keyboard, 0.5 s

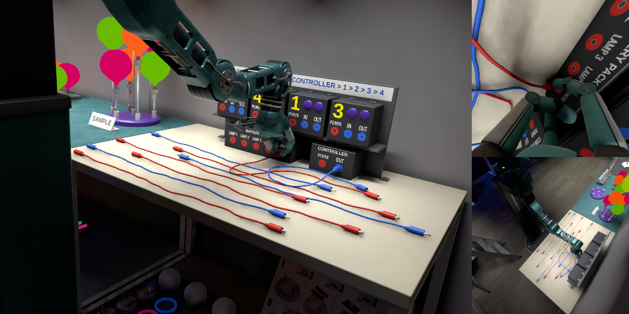R 151 335 1158, 30 87 40, 52 -50 69, 20, tips 0 30 106, 12 7 151, -11 6 150. Base. Camera 367, 2 29 96, 100 -8 0

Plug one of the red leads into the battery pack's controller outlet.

> a2 s3 z8 index 35 20 14 middle -35 20 15
